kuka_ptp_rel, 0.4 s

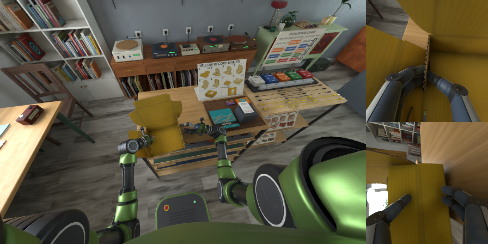R joints 14 3 82 112 -89 75, 549 -99 80, 38 87 -31, 3 -34 -94, 59, tips 0 -39 145, 12 37 146, -12 36 146. L joints -2 -8 116 37 -71 83, 541 153 34, 60 6 -80, 10 -99 0, 0, tips 0 5 143, 12 -8 145, -12 -8 147. Torso joints 638. Base. Head -10 54. Camera 103 -13 774, 58 -10 -81, -17 -99 0

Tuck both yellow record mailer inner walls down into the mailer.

R: PTP_REL {A1 -3.02, A2 -0.71, A3 5.72, A4 -7.58, A5 2.89, A6 2.72}
R: GRIP(61.9)
L: PTP_REL {A1 0.36, A2 0.06, A3 -0.16, A4 0.51, A5 -0.21, A6 -0.47}
L: SET_thumb({thumb_x 0.0, thumb_y 0.6, thumb_z 1.3})
L: SET_middle({middle_x 0.0, middle_y 1.1, middle_z -1.0})
